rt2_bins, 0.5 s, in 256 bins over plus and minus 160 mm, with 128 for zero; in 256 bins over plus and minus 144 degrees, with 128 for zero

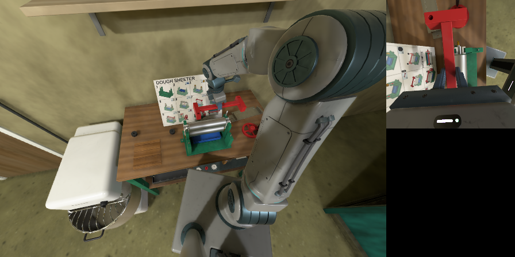R 479 126 245, 12 -23 -97, -92 -40 -2, 23. Base. Head 11 56. Camera -7 164 734, 54 11 -83, 20 -98 0

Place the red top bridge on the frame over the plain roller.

0 88 162 133 128 128 128 225 128 128 128 128 128
